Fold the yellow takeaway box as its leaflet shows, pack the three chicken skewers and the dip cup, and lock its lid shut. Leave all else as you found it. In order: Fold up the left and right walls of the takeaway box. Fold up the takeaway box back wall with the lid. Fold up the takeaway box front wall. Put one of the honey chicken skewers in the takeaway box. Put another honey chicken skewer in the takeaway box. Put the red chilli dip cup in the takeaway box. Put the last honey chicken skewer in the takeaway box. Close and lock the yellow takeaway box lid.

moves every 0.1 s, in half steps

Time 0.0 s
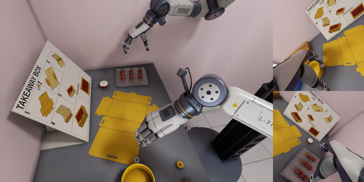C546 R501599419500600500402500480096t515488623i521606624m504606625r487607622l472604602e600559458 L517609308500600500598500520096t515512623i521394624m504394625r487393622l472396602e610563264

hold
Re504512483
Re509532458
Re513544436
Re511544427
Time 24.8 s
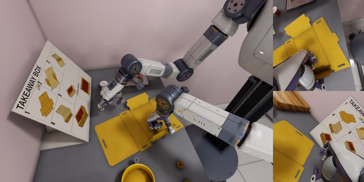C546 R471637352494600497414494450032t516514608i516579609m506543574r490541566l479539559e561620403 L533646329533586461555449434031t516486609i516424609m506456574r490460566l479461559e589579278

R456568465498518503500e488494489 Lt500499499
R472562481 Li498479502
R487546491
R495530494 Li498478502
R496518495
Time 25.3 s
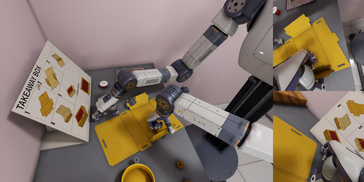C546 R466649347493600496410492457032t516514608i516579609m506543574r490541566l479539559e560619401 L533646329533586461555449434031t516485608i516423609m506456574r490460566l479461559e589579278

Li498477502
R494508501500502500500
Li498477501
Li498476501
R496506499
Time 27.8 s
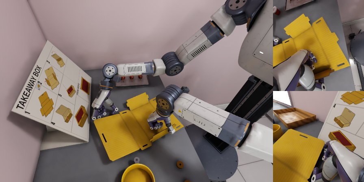C546 R468645343537582456423501436032t515514608i516579609m506543574r490541566l479539559e546610403 L533646329533586461555449434031t516486608i516422609m506456574r490460566l479461559e589579278

R496504495488492492500t506499500
Rt505499500 Lt500500499
hold
hold
R499508502489490502500t504499501
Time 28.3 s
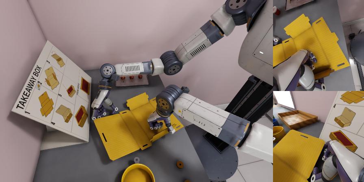C546 R469645343540580455425500434032t516514608i516579609m506543574r490541566l479539559e544608403 L533646329533586461555449434032t516486608i516422609m506456574r490460566l479461559e589579278

R502510511479478502500 Lt499500500
R513510523479476505500t502500501
R525508531483480508500t497501500 L501532498
R537508535491486506500t496501500 Lt500499501i498475501
R542506534496492502500
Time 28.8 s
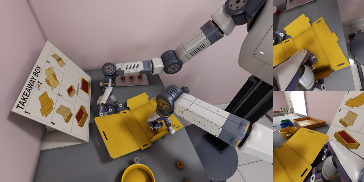C546 R476646350544575451438486423032t517514609i515580609m506543574r490541566l479539559e546609406 L533646329533586461555449434032t515486608i516422608m506456574r490460566l479461559e589579278

R544506531
R546506529501502498500i500499500
R542504524501508498500
R538502519503514499500
R531500512509522501500
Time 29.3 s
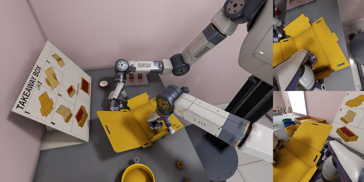C546 R488645356540577450432488427032t516514609i515580609m506543574r490541566l479539559e560619414 L533646329533586461555449434032t515486609i516422608m506456574r490460566l479461559e589579278

R524496507515528503500
R515496503517524504500i500498500 Lt501499499i498476501
R509498501515518506500i500497500
R504500501515516506500t501500499e527512496
R503500499514514505500i501496499
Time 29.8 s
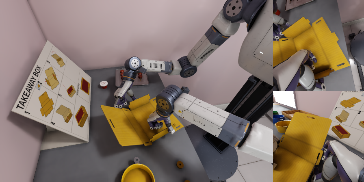C546 R492644357526585455420493440032t515515608i515581610m506543574r490541566l479539559e572624417 L533646329533586461555449434031t516485608i516422608m506456574r490460566l479461559e589579278

R504498501505514506500
R506496502498514511500i501495499
R503500502 Lt500501500
hold
R493504500t501499501
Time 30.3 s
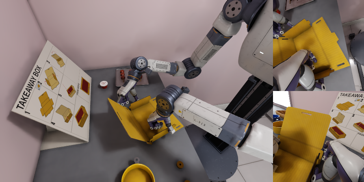C546 R493643358519586453416489446031t515515607i516579609m506543574r490541566l479539559e578626417 L533646329533586461555449434032t516486608i516422608m506456574r490460566l479461559e589579278

R493504500498500499500 Li498477502
hold
hold
R498504503498498506500
R502502504496498509500i500498499 L503530499488500489500t500499500
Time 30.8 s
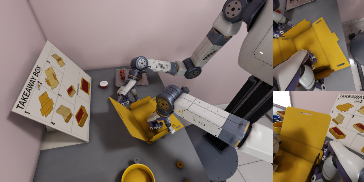C546 R493642358518586452417487446032t515514608i516579609m506543574r490541566l479539559e579626417 L533646329533586461555449434032t516486608i516422609m506456574r490460566l479461559e589579278

R504500505498498511500t502500501
R504500505500500507500
R504500505502502508500
R505500506502502508500t501500500
R507500507502500508500
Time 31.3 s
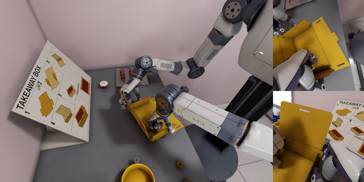C546 R496641360510587452418480446031t516515609i516579609m506543574r490541566l479539559e584627419 L533646329533585460555448434031t516485608i516422609m506456574r490460566l479461559e589579279

R507500507502500508500
R507502507502502508500 L502534497
R509502508500502507500e522500520 L502536497
R509504508i500499499e517496531 L504538498
R507504507t500499499e510494531 L504540498
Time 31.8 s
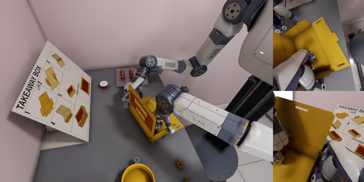C546 R499641362504588453419475447032t516515609i515582609m506543574r490541566l479539559e589627423 L533646330533586461555449434031t516486608i516423609m506456574r490460566l479461559e589579279

R507504507500500500500
R505504506i501494499
R502504504 L503540495
Ri501491499
hold
Rt499500501i501489498 Li498475501
Ri502489498 Li498474501
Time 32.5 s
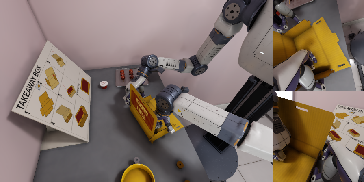C546 R501640363504588453419475447034t516514608i515584610m506543574r490541566l479539559e591627425 L533646330532586461555449433031t516486608i516424609m506456574r490460566l479461559e589579279

R488506496499496502500i502488497
R478506497i502488497
R471500507497496501500i502489497
R472492522500496500500
R496484538505492503500 Li498473501
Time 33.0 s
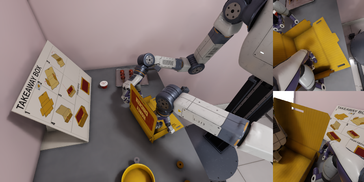C546 R497639365504588453421474444029t515514609i517573607m506543574r490541566l479539559e586626427 L533646330532586461555449433031t515486608i516423609m506456574r490460566l479461559e589579279

R525482544511488505500i500498499
R559480541517482507500i499504501
R580480536522478510500i499507502
R591484531525474510500i499506502e554482556
R589490522525474510500e551482550
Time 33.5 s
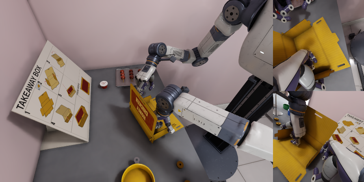C546 R514633374503595468433478429031t515514609i516578609m506543574r490541566l479539559e595622441 L533646330532586461555449433031t515486608i516423609m506456574r490460566l479461559e589579279

R578502503525474510500i500502500e538484536
R565516484525474510500i500501500 Li498472501
R554526467525474510500 Li498472500
R546534461523476509500
R530546467515482506500
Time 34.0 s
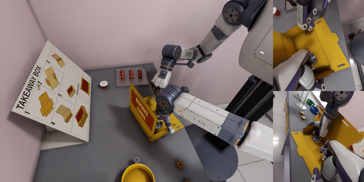C546 R534637370497600491454490411032t515514609i516579609m506543574r490541566l479539559e602620446 L533646330533586461555449433031t515486608i516423608m506456574r490460566l479461559e589579279

R511558476509490501500
R499560484
R494554488
R493538493e513506487
R491524496
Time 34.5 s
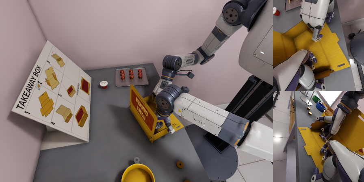C546 R535649367497600493457493410032t515514609i516579609m506543574r490541566l479539559e605621444 L533646330532586461555449433031t515486608i516423608m506456574r490460566l479461559e589579279

R485512497
R483506496
R482506495
R482506495
R483506496
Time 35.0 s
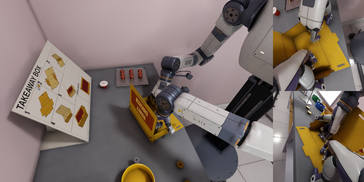C546 R533649366497600493457493410033t516513609i516579609m506543574r490541566l479539559e603622443 L533646330532586461555449434031t515485608i516423608m506456574r490460566l479461559e589579279

Rt499502499 Lt501500500
R487504498501500496500
R486502495504500491500
R486500495509500484500t497503499
R486498495510500478500
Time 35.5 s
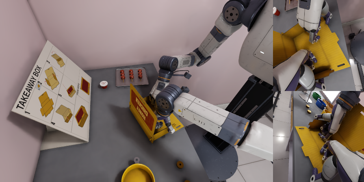C546 R533649366504600498456500410034t517512609i516579609m506543574r490541566l479539559e599622441 L533646330532586461555449434031t516486608i516423608m506456574r490460566l479461559e589579279

R485496494513500475500t496504498
R485494494514500473500
R485492494511498476500t496505498
R483490493510498482500
R483488493
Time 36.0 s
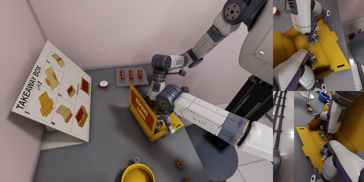C546 R533647366522597507458516411033t517513609i516579609m506543574r490541566l479539559e586622437 L533646330532586461555449434031t516486608i516423608m506456574r490460566l479461559e589579279

R480486494501500498500t496505497 Lt500500499
R477484491498500503500t496506497 Li498473501
R474482489
R470484487497500505500t495506497 Lt499500500
R470486487495500507500
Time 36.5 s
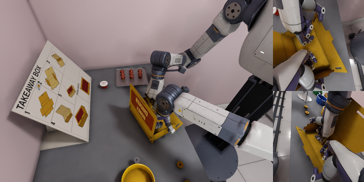C546 R529641364519598506457514411032t517514608i516579609m506543574r490541566l479539559e581622435 L533646330532586461555449434031t516486608i516422608m506456574r490460566l479461559e589579279

R470490487494500508500e494504488
R470494487494498508500
R471496485494498505500 Lt500499501
R472500488494500505500
R474502489497500505500t498501500
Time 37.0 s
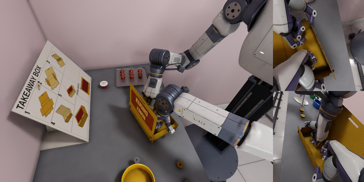C546 R524637361512599502457507410028t513518606i516579609m506543574r490541566l479539559e579622433 L533646330533586461555449434031t515486609i516423608m506456574r490460566l479461559e589579279

R477502491497500505500t499499501
R477500491497500505500 Li498474501
R477502491497500505500t500498501 Lt501500500
R478504492t500499501
R478506492 Lt501500499
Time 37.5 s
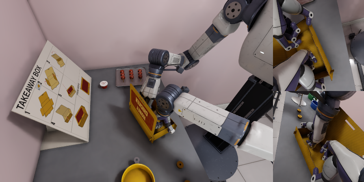C546 R521636359508600500456504410033t516514609i516579609m506543574r490541566l479539559e578622432 L533646330532586461555449434031t516486609i516423608m506456574r490460566l479461559e589579279

hold
hold
hold
R497496505t496503499 L505516493
R503480517t496504498 L506490492
R496454534 L504456491
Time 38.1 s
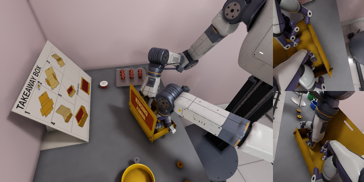C546 R521635359508600500456504410032t515514609i516579609m506543574r490541566l479539559e578622433 L534645329534585460554448434034t516486608i515416609m506456574r490460566l479461559e589579278

R485434553500504500500t500501500 L504424491i499486500
R472436568501516503500t502499501e484482523 L509400487495496497500i501507501e491446474
R463452579501528503500t502498501e499486523 L519394479497492501500t499500500i501519500
R454470580502534504500e507490525 L536414459502482504500i501520499
R450480580503538507500e507492525 L554438443504472508500
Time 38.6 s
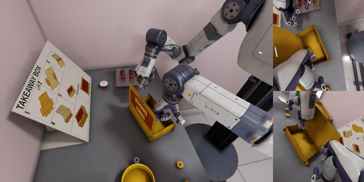C546 R513621378506600499442503419031t515515608i516579609m506543574r490541566l479539559e575618439 L538621324537584460558446439035t515485608i515415610m506456574r490460566l479461559e589567268

R453484579504540508500e510494521 L566456432508466510500
R455482576503538507500e508494517 L570462429506464512500i500502500
R464486563503530507500e504494512 L572466431506462512500
R473492547502522504500e502496508 L571468432506462512500
R483498525 L571468432508462510500
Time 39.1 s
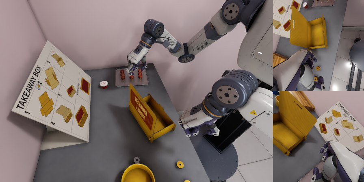C546 R502617395501600499420500439032t515515608i516579609m506543574r490541566l479539559e576617443 L556611307537590477580457459032t515485608i515421609m506456574r490460566l479461559e610566244

R493500507502504501500 L569468431508464510500
L570468429506464512500
L567470434505466511500
L556474446504470508500
L540482462504478505500
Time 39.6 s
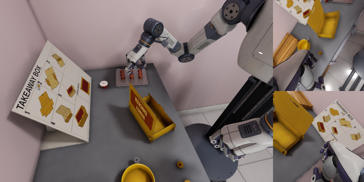C546 R501617396500600500419500441032t515515608i516579609m506543574r490541566l479539559e576617444 L573603291532595494593468484032t515485608i516421609m506456574r490460566l479461559e636564230

L520492482
L506498495
hold
R500500500 L498500499500500500500
L500502500
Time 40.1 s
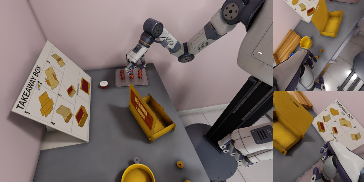C546 R501617396500600500419500441032t515515608i516579609m506543574r490541566l479539559e576617444 L576602289531595496594469488032t515485608i515421609m506456574r490460566l479461559e641563229

hold
R502500501
R502500501
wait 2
B501503496
B504510483
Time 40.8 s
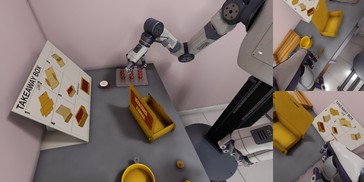C546 R502617396500600500419500441032t515515608i516579609m506543574r490541566l479539559e577617444 L576602289531595496594469487032t515485608i516421609m506456574r490460566l479461559e641563228

B508521465
B510531449
B511538439
B511542434
B509541436
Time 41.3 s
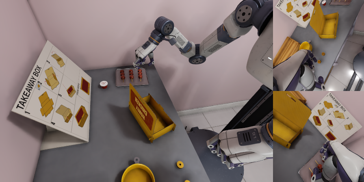C546 R513616405500600500410500457032t515515608i516579609m506543574r490541566l479539559e596617438 L566602286530595490590469470032t515485608i515421609m506456574r490460566l479461559e619563215

B506536444
B503527457
B501517473
hold
hold
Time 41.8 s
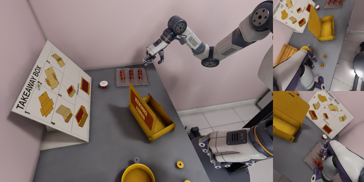C546 R525616410500600500405500470032t515515608i516579609m506543574r490541566l479539559e611617432 L561602285528595486585469458032t515485608i515421609m506456574r490460566l479461559e603563208

hold
hold
hold
hold
hold
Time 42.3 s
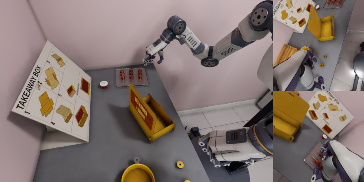C546 R524617411500600500405500469032t515515608i516579609m506543574r490541566l479539559e610617432 L561602286528595486586469458032t515485608i516421609m506456574r490460566l479461559e604563208

hold
hold
Rt501499502i500502504
Rt502493510i499509512
Rt501485514i499519514
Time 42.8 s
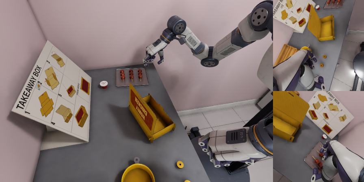C546 R524617411500600500405500469036t516512612i515583615m506543574r490541566l479539559e610617432 L561602286528595486586469458032t515485608i516421609m506456574r490460566l479461559e604563208

Rt498478512i500520510
Rt499482505i501515503
Rt501489500
Rt500495499
hold
Rt499502501i500498501
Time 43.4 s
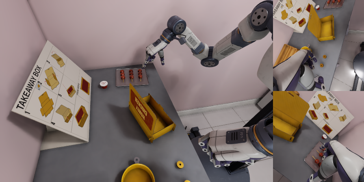C546 R524617411500600500405500469072t516487623i515606624m506543574r490541566l479539559e610617432 L561602286528595486586469458032t515485608i515421609m506456574r490460566l479461559e604563208

R499500502t499512502i499483502
R497502505500502500500t500511501
R494502505500504500500t500513500i500487500
R493504507500506500500t500510499i500491499
R490504510500506500500t499512500i500490500
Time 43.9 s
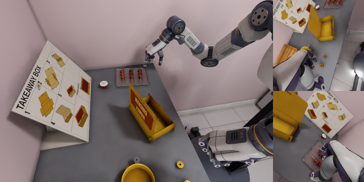C546 R523617412500600500404500472046t515504624i515586625m506543574r490541566l479539559e610617432 L561602286528595486586469458032t515485608i516421609m506456574r490460566l479461559e604563208

R489506512500506500500t500514500i500488500
R487506513500508500500t500513500i500495500
R485506514500508500500i500495500
R483506518500510500500t500501500i500494500m500500499r500500499
R482508519500510500500t501510498i502483497m500500497r500500497l500501498
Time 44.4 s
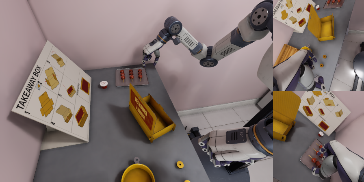C546 R519619416500600500402500479024t515519624i515574626m506543574r490541566l479539559e609617432 L561602286528595486586469458032t515485608i516421609m506456574r490460566l479461559e604563208

R482508519500510500500t500503499i500495499m500501500r500499500l500501500
R482508519502510501500t500500501i500504500m500500501r500500501l500500501
R482508519502510501500
R483508518500510500500
R482508519500512500500
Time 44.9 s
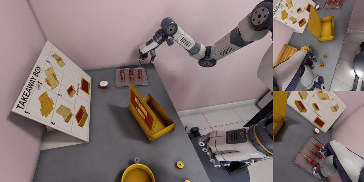C546 R515621420500600500401500487022t515520625i516573625m506543574r490540566l479539560e607617432 L561602286528595486586469458032t515485608i516421609m506456574r490460566l479461559e604563208

R480510518500512500500
R482514519500508500500
R483516518500506500500
R484518516502504501500
R487520513
